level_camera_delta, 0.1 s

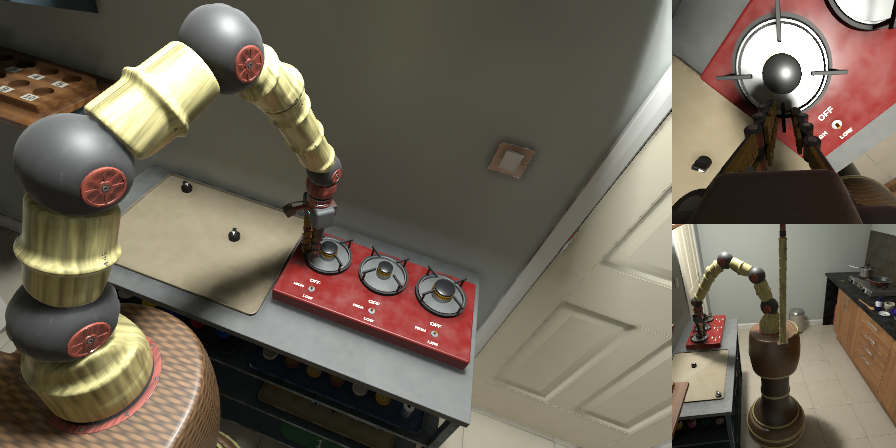R 45 795 740, 0 100 1, 45 1 -90, 20. Base. Camera 912, 10 68 73, 99 -14 0

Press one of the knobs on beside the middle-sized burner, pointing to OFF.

R498483501500501500512 B500500500
